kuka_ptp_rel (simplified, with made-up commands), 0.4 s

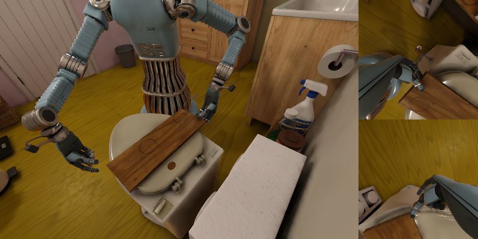R joints 71 25 -29 47 -121 80 -74, 696 -54 10, -4 91 -41, 2 -41 -91, 34, tips 17 49 128, 16 129 127, 7 69 82, -9 63 72, -21 61 63. L joints -26 49 11 125 64 -52 145, 348 300 9, 74 -63 -25, 23 -11 97, 29, tips 16 -66 126, 25 -112 127, 6 -112 127, -11 -113 122, -28 -114 106. Torso joints 127. Camera 927 393 550, -70 -24 -68, -26 96 -7

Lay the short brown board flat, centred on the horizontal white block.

R: PTP_REL {A1 0.13, A2 -0.34, A3 -0.21, A4 0.00, A5 -0.10, A6 -0.11, A7 0.39}
R: GRIP(23.1)
R: SET_thumb({thumb_x -0.7, thumb_y 5.7, thumb_z 0.1})
R: SET_index({index_x 0.0, index_y -6.5, index_z 0.0})
L: PTP_REL {A1 1.36, A2 0.05, A3 -0.52, A4 -0.02, A5 -0.73, A6 -0.72, A7 1.16}
L: GRIP(14.7)
L: SET_thumb({thumb_x 0.2, thumb_y -7.2, thumb_z 0.1})
L: SET_index({index_x 0.0, index_y 6.4, index_z 0.0})
L: SET_middle({middle_x 0.0, middle_y 6.4, middle_z 0.1})
L: SET_ring({ring_x 0.0, ring_y 6.4, ring_z 0.0})
L: SET_little({little_x -0.1, little_y 5.9, little_z 0.0})
